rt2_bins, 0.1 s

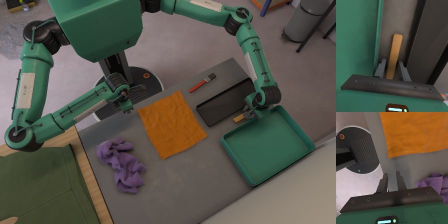R 399 -72 825, 0 0 -100, 100 -5 0, 24. L 684 428 779, -12 0 -99, -99 0 12, 35. Base. Camera 899 -113 1767, -38 19 -91, 49 87 -2

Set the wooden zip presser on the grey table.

0 128 128 128 128 128 128 199 128 128 127 128 128 128 173 128 128 128
